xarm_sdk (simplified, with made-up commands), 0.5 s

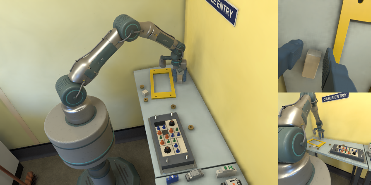R 685 45 48, 0 0 -100, -81 58 0, 42. Base. Camera 40 -889 973, 27 69 -67, 89 -45 -11
arm.set_servo_cartesian([685.4, 44.7, 47.7, -179.8, 0.2, -125.5])
arm.set_gripper_position(396)
base.move(0.0, 0.0, 0.0)

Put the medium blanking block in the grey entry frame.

arm.set_servo_cartesian([689.7, 43.8, 29.8, -179.9, 0.6, -125.5])
arm.set_gripper_position(18)
base.move(0.2, 0.1, 0.0)
